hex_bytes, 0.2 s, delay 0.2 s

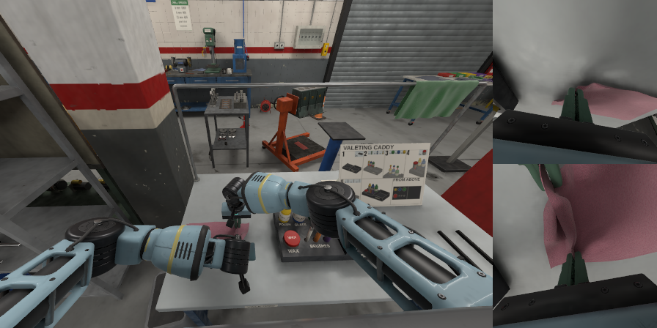R -38 635 394, 0 100 -2, -100 0 -5, 3. L -31 614 277, -2 89 46, -100 1 -6, 3. Base. Camera 1454, 0 62 79, 100 0 0

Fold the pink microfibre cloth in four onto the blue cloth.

8037E1807800800800E2C800800800800800800F78800800800
